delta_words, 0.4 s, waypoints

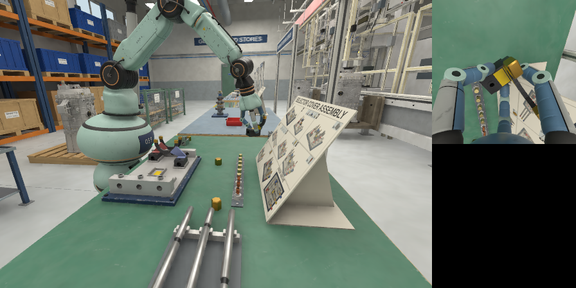R 167 191 850, 27 96 11, 77 -15 -61, 31, tips 0 -24 145, 16 10 149, -23 15 146. Base. Camera 1120, 0 29 96, 100 2 0

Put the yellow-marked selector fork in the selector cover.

R left 130 up 33 near 76 tipaway 1 ccw 21 tipleft 2 close 15t500519491i491493496m516485491 B500500500
